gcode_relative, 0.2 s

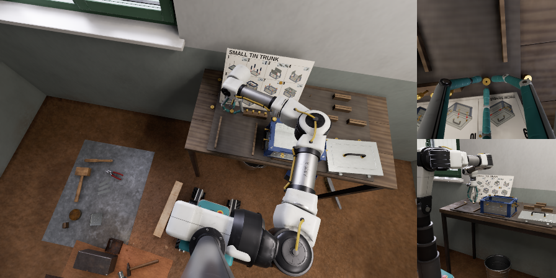R 623 53 38, 0 0 -100, 52 85 0, 28, tips 0 -21 200, 18 10 199, -17 10 199. Base. Camera 45 13 1052, 34 11 -93, 29 -96 0

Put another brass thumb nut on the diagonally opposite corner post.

G91 G1 X0.2 Y0.2 Z-7.5 A0.0 B0.3 C0.1 S27.6
